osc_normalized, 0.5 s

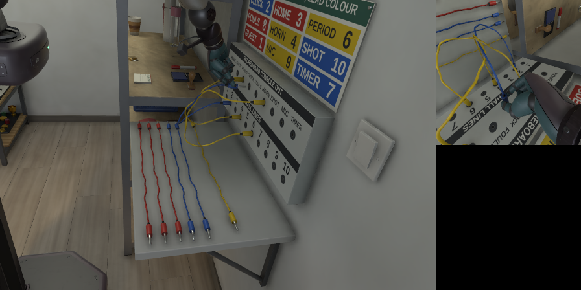R 676 96 275, 65 -39 -65, 0 86 -52, 2, tips 17 35 124, 17 59 126, 7 45 62, -10 43 55, -22 42 50. Base. Camera 350 -807 607, 28 81 -51, 96 -25 13

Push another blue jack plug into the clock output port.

[0.019, 0.003, 0.003, -0.005, -0.004, 0.062, 1.00, 0.000, 0.000, 0.000, 0.000, 0.000, 0.000, 0.000, 0.000, 0.000, 0.000, 0.000, 0.000, 0.000, 0.000, 0.000, 0.000, 0.000, 0.000]
